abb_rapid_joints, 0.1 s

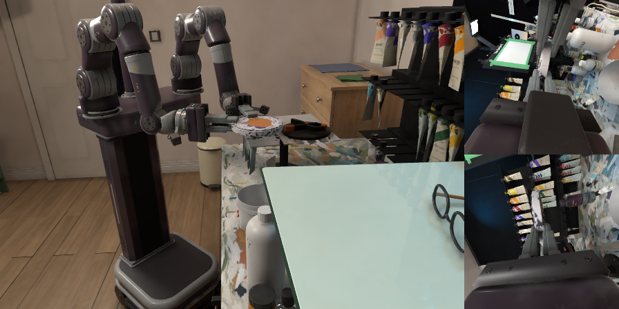R joints 1 25 40 103 -32 -79 -83, 571 -77 1090, 86 52 0, -1 0 -100, 12. L joints -15 24 46 93 -18 -74 -84, 581 -16 1090, 85 -53 1, 1 -1 -100, 12. Torso joints 744. Camera 1157 -685 1370, -64 65 -40, 73 69 -4
T_ROB_R: MoveAbsJ [0.6,24.7,39.9,102.6,-32.4,-79.0,-83.0], vmax, fine, tool0;
T_ROB_R: g_MoveTo 12.1;
T_ROB_L: MoveAbsJ [-14.9,24.1,45.6,92.6,-17.5,-74.0,-84.3], vmax, fine, tool0;
T_ROB_L: g_MoveTo 11.8;
Set_torso [744.2];

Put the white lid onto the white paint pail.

T_ROB_R: MoveAbsJ [0.5,24.6,39.9,102.6,-32.4,-79.1,-82.7], vmax, fine, tool0;
T_ROB_R: g_MoveTo 0.4;
T_ROB_L: MoveAbsJ [-15.3,24.3,45.7,92.5,-16.6,-73.8,-85.0], vmax, fine, tool0;
T_ROB_L: g_MoveTo 41.8;
